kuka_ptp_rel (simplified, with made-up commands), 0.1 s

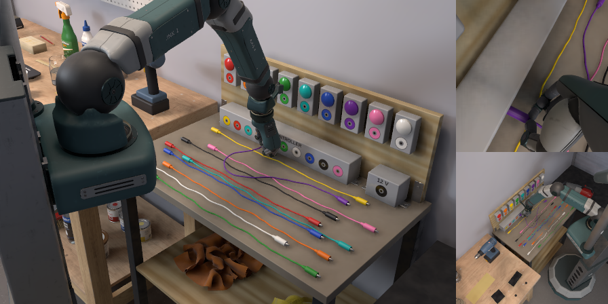R joints -30 70 78 24 113, 574 331 883, 3 66 -75, 18 -75 -64, 0, tips 16 37 106, 19 52 108, 6 45 63. Torso joints 824. Base. Camera -62 -852 1656, 35 79 -51, 91 -41 -1

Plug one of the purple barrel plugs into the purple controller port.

PTP_REL {A1 -0.06, A2 -0.45, A3 1.02, A4 -0.61, A5 0.05}
GRIP(0.4)
